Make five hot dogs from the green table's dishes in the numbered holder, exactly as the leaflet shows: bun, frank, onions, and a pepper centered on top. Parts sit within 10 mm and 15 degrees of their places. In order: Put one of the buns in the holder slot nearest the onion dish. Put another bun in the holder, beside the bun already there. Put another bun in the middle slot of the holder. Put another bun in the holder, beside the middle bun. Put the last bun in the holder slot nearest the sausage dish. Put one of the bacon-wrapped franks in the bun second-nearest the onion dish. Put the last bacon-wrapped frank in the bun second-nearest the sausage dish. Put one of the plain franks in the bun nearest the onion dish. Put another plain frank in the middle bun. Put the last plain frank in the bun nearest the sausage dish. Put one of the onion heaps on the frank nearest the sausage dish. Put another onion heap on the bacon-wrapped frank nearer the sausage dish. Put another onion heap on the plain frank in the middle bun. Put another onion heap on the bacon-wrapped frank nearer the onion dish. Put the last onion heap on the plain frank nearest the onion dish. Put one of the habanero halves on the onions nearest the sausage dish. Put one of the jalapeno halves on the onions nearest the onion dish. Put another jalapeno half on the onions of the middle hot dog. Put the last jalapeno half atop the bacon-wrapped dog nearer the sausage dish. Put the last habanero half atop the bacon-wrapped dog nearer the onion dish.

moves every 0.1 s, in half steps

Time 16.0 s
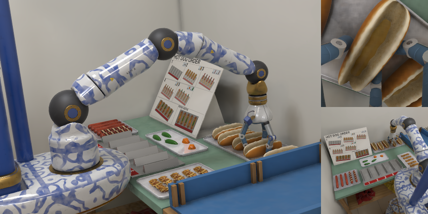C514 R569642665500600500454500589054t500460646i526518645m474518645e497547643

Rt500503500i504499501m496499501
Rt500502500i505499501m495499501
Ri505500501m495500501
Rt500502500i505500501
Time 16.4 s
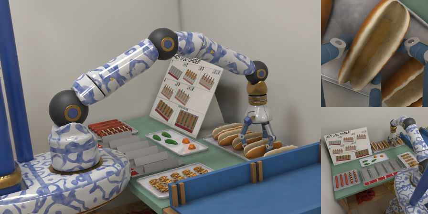C514 R569642665500600500454500589059t500459647i530519646m470519646e497547643

Rm496500500
Rt500501499
Rt500502499m498499500
Rt500504499i499498499m501497500
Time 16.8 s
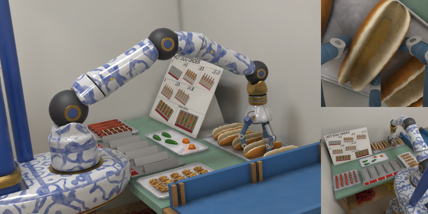C514 R569642665500600500454500589063t500458647i532520646m468520646e497547643

R500494498t500507499i496496499m505495499
R500490498t500510498i493494498m508494498
R495478497
R488468494e484472502
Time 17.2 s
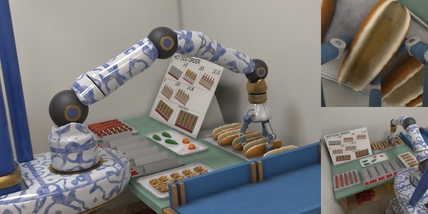C514 R569640664500600500454500589059t500459646i530519646m470520646e496546643

R477458491t500507499i496496499m504496499e475458499
R465454490500502500500t500506500i498497500m502497500e468448495
R448460489t500504500i500498500m500498500e459440493
R434470490i501499500m499498500e452438495
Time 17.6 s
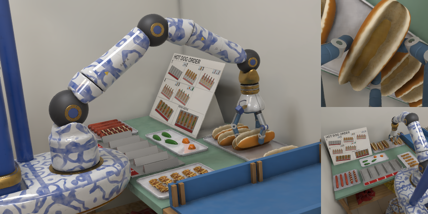C514 R563632662501600500454500589059t500459647i530519646m470520646e489535642

R419480496t500503499i501499500
R407490499500502502500i502499500m498499500
R400496500t500502499
R398498501t500502500i502499500
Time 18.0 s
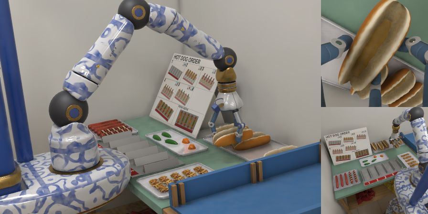C514 R542629661501600500455500589061t500459647i531520646m469520646e477521641

R398498501t500503500i501498500m499498500
R400498500498502502500t500505500i499497500m501497500
R400498500t500506499i498497500m502497500
R400498500500502502500t500505499
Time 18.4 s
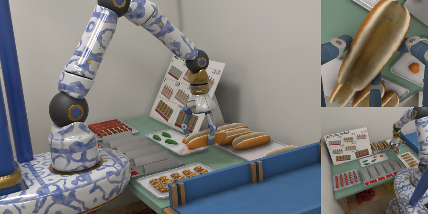C514 R520628661501600500456501590060t500459647i531520646m469520646e463512638

R400496500t500504499i500498500m500498500
R400498500i501498500m499498500
R400498500t500503500i501499500
R400498502498502502500i502499500m498499500
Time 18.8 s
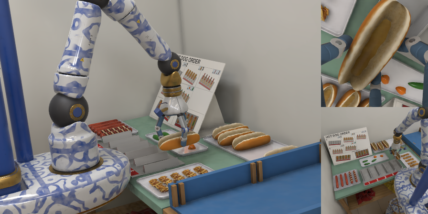C514 R498628661501600500456500590061t500459647i531520647m469520646e450505634

R410498502
R424498501t500503499
R447498500500500502500
R467498499
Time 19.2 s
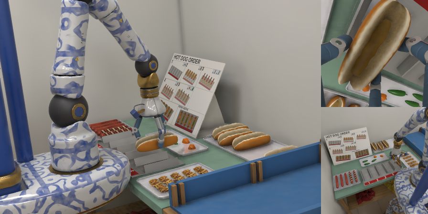C514 R482628661501600500457501590062t500458647i531520647m469520646e441502629

R484500502
Rt500504499i499498499m501497499
R500500500t500505499i498497499
Rt500506499m502497499
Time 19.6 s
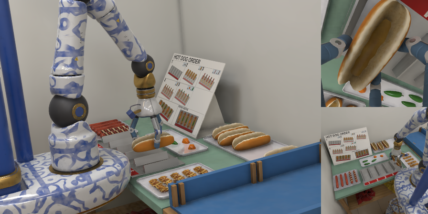C514 R480628661500600500457500590061t500458647i531520646m469520646e440502629

Ri498496499m503496499
R500504500t500507499
R500512500t500506499
R502522498i498497500m502497500
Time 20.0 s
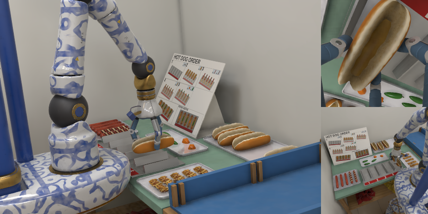C514 R480630661500600500457500590060t500459647i530519646m470520646e441502630

R502528498i499497500m501497500
R502532498500500502500t500505499i499498500
R502532500i500498500m500498500
R502526500t500504500m499498500
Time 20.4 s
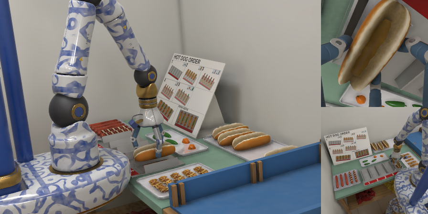C514 R480637661499600500457500590060t500459647i531520646m469520646e446504634

R500520498t500503500i501499500
R500512498m499499500
R500506500m499499500
R498502502t500501499i504500500m497501500
